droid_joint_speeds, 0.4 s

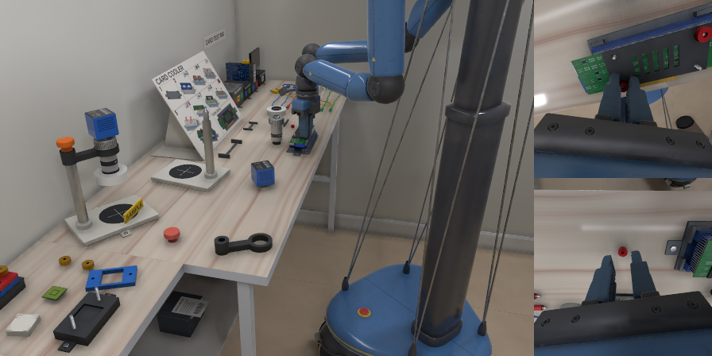R joints -34 27 57 0 -84 -17, 502 67 52, 0 -1 -100, -77 63 0, 24. L joints 2 -15 110 0 -95 -168, 343 223 62, 0 0 -100, 24 -97 0, 13. Torso joints 839. Base. Camera -806 1163 646, 74 -50 -45, -57 -82 -2

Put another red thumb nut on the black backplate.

[0.00, 0.00, 0.00, 0.00, 0.00, 0.00, 0.74, 0.00, 0.00, 0.00, 0.00, 0.00, 0.00, 0.71, 0.000, 0.000, 0.000, 0.000]
